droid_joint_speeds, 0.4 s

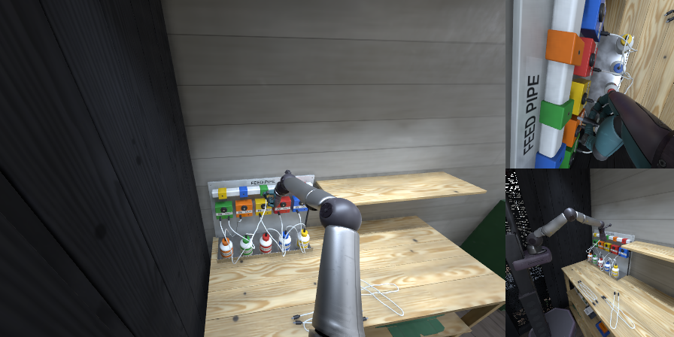R joints 26 60 35 54 -10 48 107, 793 -24 400, 53 73 -42, 0 -50 -87, 1, tips 18 35 106, 19 57 108, 6 45 63, -10 43 56, -22 42 51. Torso joints 914. Base. Camera 34 141 1008, 87 -11 -47, -13 -99 0

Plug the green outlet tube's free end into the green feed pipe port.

[-0.08, 0.14, 0.01, -0.31, 0.00, 0.27, -0.08, 1.00, 0.000, 0.000, 0.000, 0.000, 0.000, 0.000, 0.000, 0.000, 0.000, 0.000, 0.000, 0.000, 0.000, 0.000, 0.000, 0.000, 0.000, 0.000, 0.000]
